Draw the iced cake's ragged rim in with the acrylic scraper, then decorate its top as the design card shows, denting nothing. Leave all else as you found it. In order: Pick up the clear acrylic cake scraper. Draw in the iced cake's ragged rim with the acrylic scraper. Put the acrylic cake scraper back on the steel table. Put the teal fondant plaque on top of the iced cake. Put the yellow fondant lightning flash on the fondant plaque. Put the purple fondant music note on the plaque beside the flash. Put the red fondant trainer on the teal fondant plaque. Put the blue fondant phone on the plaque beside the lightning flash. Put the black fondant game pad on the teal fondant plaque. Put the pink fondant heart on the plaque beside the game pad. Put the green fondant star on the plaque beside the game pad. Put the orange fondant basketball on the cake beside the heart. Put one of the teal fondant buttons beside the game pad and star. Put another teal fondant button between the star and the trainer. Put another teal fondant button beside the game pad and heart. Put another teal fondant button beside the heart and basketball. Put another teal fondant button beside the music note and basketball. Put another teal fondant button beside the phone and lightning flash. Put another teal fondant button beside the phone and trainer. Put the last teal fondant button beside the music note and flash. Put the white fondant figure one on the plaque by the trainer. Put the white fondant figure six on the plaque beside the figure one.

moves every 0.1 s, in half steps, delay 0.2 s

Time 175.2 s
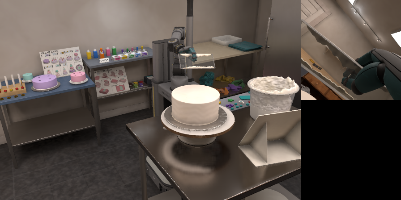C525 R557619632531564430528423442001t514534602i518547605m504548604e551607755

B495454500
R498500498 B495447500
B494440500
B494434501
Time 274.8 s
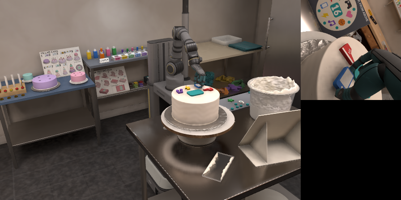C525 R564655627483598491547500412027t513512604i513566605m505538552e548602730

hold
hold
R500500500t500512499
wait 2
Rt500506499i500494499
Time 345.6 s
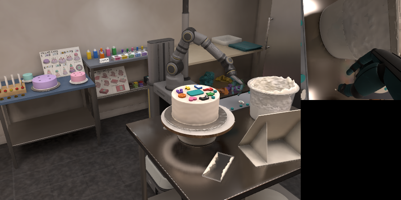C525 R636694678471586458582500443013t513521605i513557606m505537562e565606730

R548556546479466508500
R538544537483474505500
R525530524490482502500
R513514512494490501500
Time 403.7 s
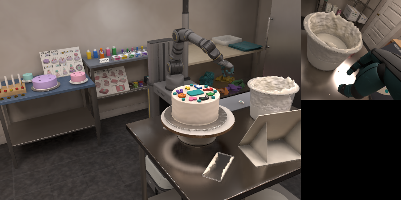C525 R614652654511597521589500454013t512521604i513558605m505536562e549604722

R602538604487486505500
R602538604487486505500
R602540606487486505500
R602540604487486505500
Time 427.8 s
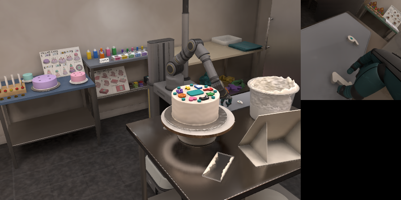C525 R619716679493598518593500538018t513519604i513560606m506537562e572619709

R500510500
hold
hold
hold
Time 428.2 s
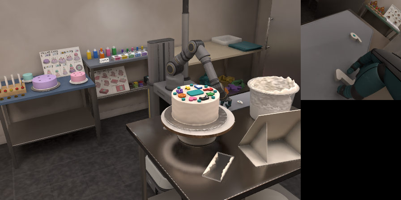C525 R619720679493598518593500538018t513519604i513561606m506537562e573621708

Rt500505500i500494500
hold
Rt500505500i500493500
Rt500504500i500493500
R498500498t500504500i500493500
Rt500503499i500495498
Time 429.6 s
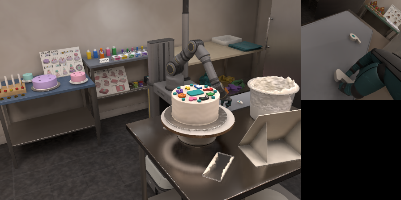C525 R619718679493598518593500538008t513524604i513552606m506537558e572620708

R500452500m500500498
R500470500
hold
Rm500500498
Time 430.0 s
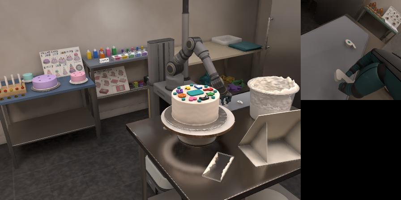C525 R619710679493598518593500538008t513524604i513552606m506537556e570616712

hold
hold
R490482490500514500500
R479462478500530500500
R469440465500548500500
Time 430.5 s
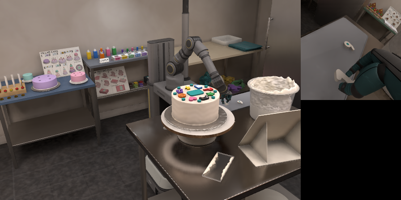C525 R619708679493598518593500538008t513524604i513552606m506537553e569615712

R464434462500558500500
R464430460500564500500
R462428461500566500500
R462428461500568500500
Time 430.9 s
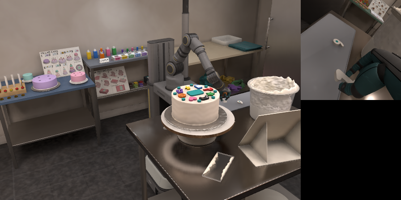C525 R615700674497598519599500514008t513524604i513552606m506537553e564610717

R461428459500568500500
R463430458500568500500
R463428458500566500500
R464428460500566500500
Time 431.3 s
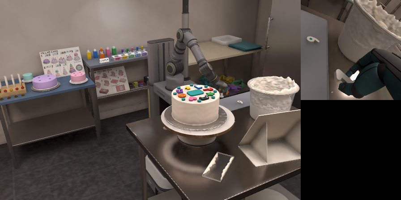C525 R608687667505598518596500473008t513524604i513552606m506537553e555604726

R464428460500568500500
R464430460500568500500
R464430460500568500500
R466430460500568500500
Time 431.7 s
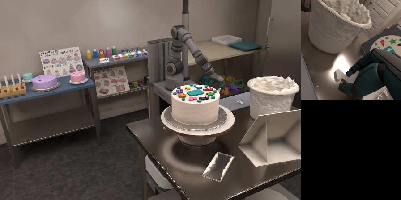C525 R602675660512598515578500437008t513524604i513552606m506537553e547601735

R466428460500568500500
R466428460500568500500
R464430460500568500500
R461432457500568500500
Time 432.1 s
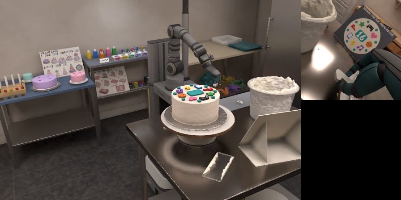C525 R596662653517598509546500411008t513524604i513552606m506537553e542600740

R458436453500568500500
R455446448500568502500
R454454444500568500500
R451468438500568500500
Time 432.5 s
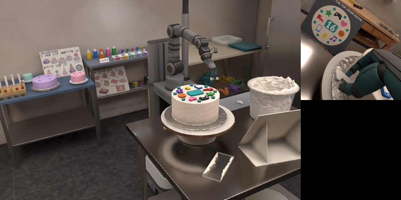C525 R589650646519598501506500400008t513524604i513552606m506537553e542600741

R448476435500568500500
R446488433500568502500
R446496433500568500500t500511497i502488496m500501499
R446502431498568500500
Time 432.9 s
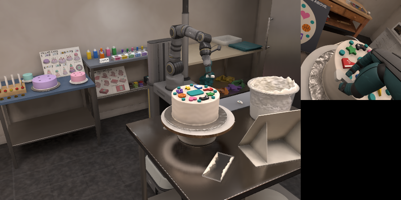C525 R581643635518598494465500406008t513524604i513552606m506537553e546601735

R443504430498568500500
R443510428498564502500
R443516428500558502500
R451532436500540500500e533544430
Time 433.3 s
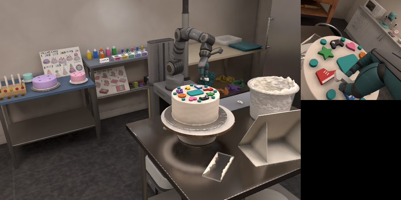C525 R571643623514598487430500428009t512524604i513552606m506538553e554605723

R462544450500522500500
R476546472
R487538488
R495524497498500500500
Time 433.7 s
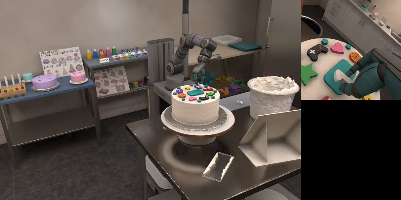C525 R562648612510598484413501450009t512524604i513552606m506538552e560612710

R500510500
hold
hold
hold
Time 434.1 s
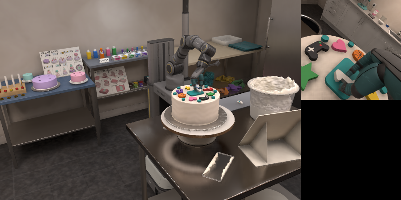C525 R560653610509598483413500451009t512524604i513552606m506538552e560613709

hold
hold
R500500500
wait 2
Rt500505499i501494498
Rt500501500i500499500
Rt500499500i500501500
Rt500499500i500502500
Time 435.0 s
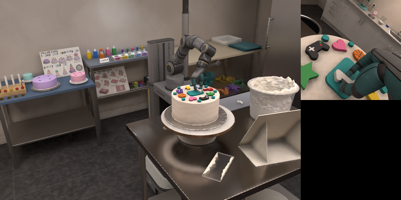C525 R561653610509598483413500451009t512524604i513552606m506538552e560613710

Rt500498500i500502500
Rt500497500i500503500
Rt500496500i500503500
Rt500498500i500504500m500499504
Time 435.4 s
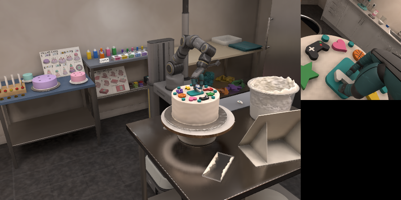C525 R561653610509598483413500451012t512522604i513555606m506538552e560613710

Rt501500500m500499505
Ri500501500
R500490500m499500505
R502474502m499500505
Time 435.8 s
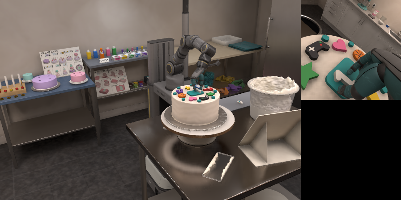C525 R561653610509598483413500451016t512519604i513559606m506537555e560613710

R513456514502494500500
R534448536504484501500m500500502
R557454560507468505500m500500501
R577468581512454510500
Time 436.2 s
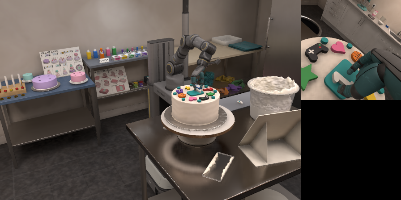C525 R561649611509598483413500451016t513520604i513559606m505537561e560613710

R585484589513442514500m500500501
R590494594515438515500
R590504594513436516500
R589516593513436516500
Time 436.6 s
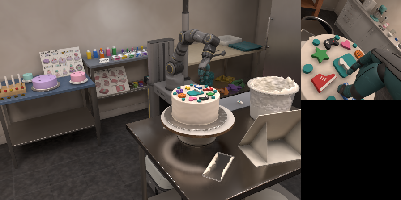C525 R573643623508599491428499431016t513520604i513559606m505536562e558607720

R587532589509436517500
R584548583510436518500
R581562580506436519500
R578572576506436519500
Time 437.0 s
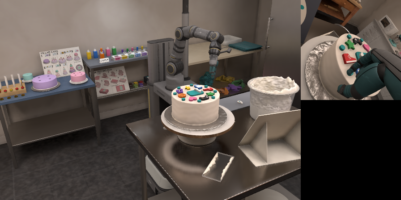C525 R589645640499600500460499408016t513520604i513559606m505536562e554602731

R576578577502436520500
R574578575502436518500
R574578575500436518500
R574578575497436517500
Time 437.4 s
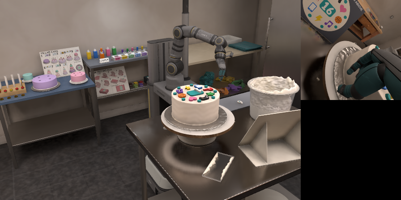C525 R603657654487599499499499400016t513520604i513559606m505536562e551601736

R574580577493436518500
R574580577491436518500
R572578578491436516500
R572580578491436516500
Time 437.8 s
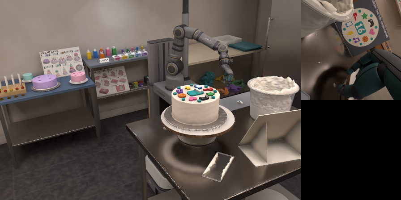C525 R616671668477597490537499407016t513520604i513559606m505536562e553601737

R572578578489436514500
R572580578486436513500
R572580578486436511500
R570580578485436509500
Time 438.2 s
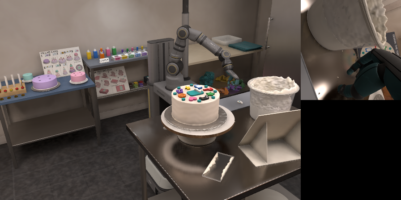C525 R629685681473593474570500429016t513520604i513559606m505536562e558602737

R565576573485438507500
R558568566485444505500
R548556556486452503500
R539544543490462502500
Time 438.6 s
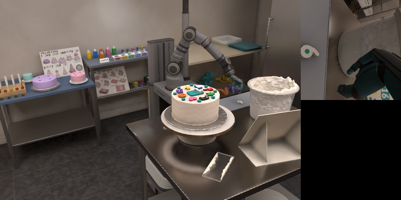C525 R642699694481588456592501461016t513520604i513559606m505536562e568606736

R526530530494474499500
R513516514
hold
hold
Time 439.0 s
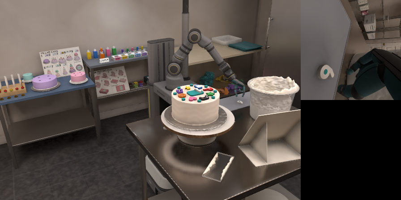C525 R651708703491584447599501485016t513520604i513559606m505536562e575609736

R500498498500500500500
hold
hold
hold
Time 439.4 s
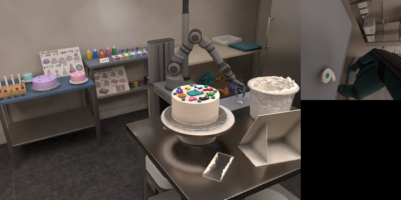C525 R651709704493584446599500487016t513520604i513559606m505536562e576610736

hold
R497498496
R497498494
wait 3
R498518498500498500500t500498500i500501499
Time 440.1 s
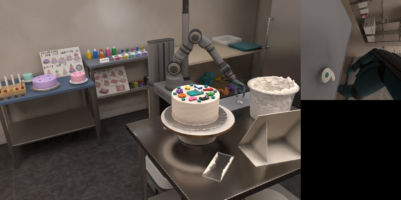C525 R651709703493584446599500487016t513520604i513559606m505536562e576610736

R498538500t500493500i500507499
R498552498
R500550498i500505500
R498540498
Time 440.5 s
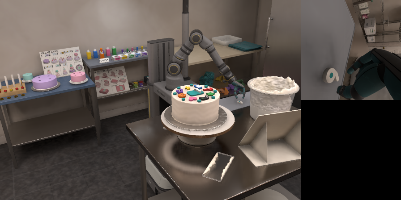C525 R651713703493584446599500488021t513516604i513562605m505537562e577611736

R498528500
R498514500
hold
hold
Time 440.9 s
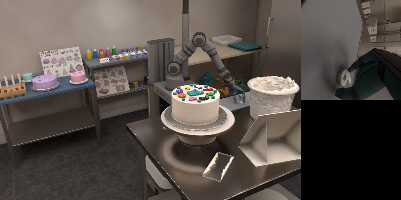C525 R651720703493584446599500488026t513513604i513566605m505537562e582615734

hold
Rt500506500i500495500
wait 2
Rt500504500i500496500
Rt500504500i500496500
